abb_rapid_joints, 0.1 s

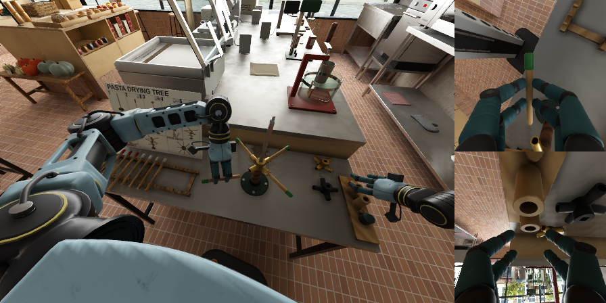R joints 97 77 -123 106 65 -22 -65, 556 -334 869, 65 23 -72, -34 94 0, 45, tips 18 -31 131, 19 31 131, -19 30 131, -19 -30 131. L joints 68 50 -71 115 -79 99 101, 345 142 931, -37 -15 -92, 74 55 -38, 5, tips 19 9 130, 19 -12 131, -19 -12 131, -19 10 130. Torso joints 677. Base. Camera 124 28 1371, 58 24 -78, 37 -93 0
T_ROB_R: MoveAbsJ [97.0,76.7,-122.6,105.8,65.1,-22.2,-64.7], vmax, fine, tool0;
T_ROB_R: g_MoveTo 45.4;
T_ROB_R: Set_thumb [18.3,-30.8,131.2];
T_ROB_R: Set_index [18.6,30.8,130.9];
T_ROB_R: Set_middle [-18.6,30.4,130.8];
T_ROB_R: Set_ring [-18.6,-30.0,131.0];
T_ROB_L: MoveAbsJ [68.1,49.8,-71.1,114.9,-78.6,99.3,100.6], vmax, fine, tool0;
T_ROB_L: g_MoveTo 5.0;
T_ROB_L: Set_thumb [18.5,9.1,130.4];
T_ROB_L: Set_index [18.6,-12.1,131.0];
T_ROB_L: Set_middle [-18.6,-11.5,130.6];
T_ROB_L: Set_ring [-18.6,9.7,130.2];
Set_torso [677.0];
Set_base [0.0,0.0,0.0];

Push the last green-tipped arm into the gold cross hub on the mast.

T_ROB_R: g_MoveTo 45.1;
T_ROB_R: Set_thumb [18.3,-31.1,130.8];
T_ROB_R: Set_index [18.6,30.9,131.3];
T_ROB_R: Set_middle [-18.6,30.6,130.8];
T_ROB_R: Set_ring [-18.6,-30.0,130.7];
T_ROB_L: MoveAbsJ [67.3,50.6,-69.7,116.0,-76.6,95.1,111.1], vmax, fine, tool0;
T_ROB_L: g_MoveTo 0.0;
T_ROB_L: Set_thumb [18.5,-11.7,118.9];
T_ROB_L: Set_index [18.6,19.3,110.7];
T_ROB_L: Set_middle [-18.6,19.8,111.1];
T_ROB_L: Set_ring [-18.6,-19.1,112.3];
Set_base [0.1,0.1,0.0];
